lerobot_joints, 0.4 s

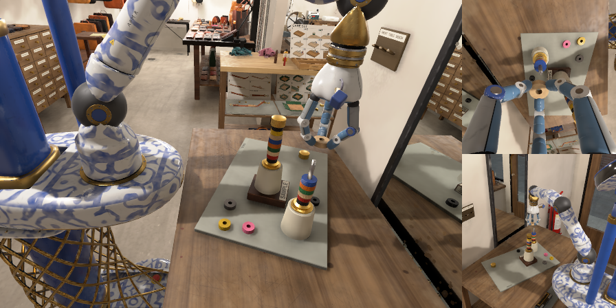R joints -18 29 -44 82 21 77 -157, 538 -102 1130, 0 1 -100, -64 77 1, 27, tips 0 -22 146, 19 10 146, -18 11 146. Torso joints 578. Base. Camera 323 -561 1382, 6 84 -54, 100 -3 6
{"j1.pos": -17.9, "j2.pos": 29.1, "j3.pos": -44.4, "j4.pos": 82.0, "j5.pos": 21.1, "j6.pos": 77.3, "j7.pos": -157.3, "grip.pos": 19, "thumb_x.pos": 0.0, "thumb_y.pos": -21.5, "thumb_z.pos": 146.0, "index_x.pos": 18.7, "index_y.pos": 10.3, "index_z.pos": 146.3, "middle_x.pos": -17.9, "middle_y.pos": 10.8, "middle_z.pos": 146.2, "t1.pos": 578.2, "forward.pos": 0.0, "left.pos": 0.0, "turn_left.pos": 0.0}

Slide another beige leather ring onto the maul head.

{"j1.pos": -17.2, "j2.pos": 28.6, "j3.pos": -45.2, "j4.pos": 82.3, "j5.pos": 20.6, "j6.pos": 77.9, "j7.pos": -158.7, "grip.pos": 9, "thumb_x.pos": 0.0, "thumb_y.pos": -9.4, "thumb_z.pos": 141.3, "index_x.pos": 2.4, "index_y.pos": 1.4, "index_z.pos": 137.7, "middle_x.pos": -2.3, "middle_y.pos": 1.4, "middle_z.pos": 137.7, "t1.pos": 578.4, "forward.pos": 0.1, "left.pos": -0.2, "turn_left.pos": 0.0}
